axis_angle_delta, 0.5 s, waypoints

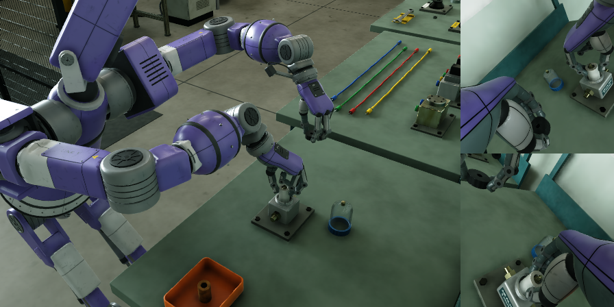R 534 179 95, 0 0 -100, 92 39 0, 20, tips 14 27 124, 24 62 125, 7 63 125, -10 43 56. L 524 355 152, 0 0 -100, -90 44 1, 24, tips 15 -26 124, 24 -65 126, 6 -65 125, -10 -43 55. Base. Camera 865 -574 780, -44 69 -58, 85 53 -3

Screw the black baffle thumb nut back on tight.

right position: 0.0 0.0 0.0; gripper: 3.1; thumb: 0.0 -0.7 0.0; index: 0.0 0.8 0.0; middle: 0.0 0.7 0.0; ring: 0.0 -0.1 0.2
left position: 0.0 0.0 0.0; gripper: 0.9; thumb: 0.3 -1.9 -0.5; index: -0.1 1.1 -0.4; middle: 0.0 0.6 -0.2; ring: 0.0 0.0 0.0
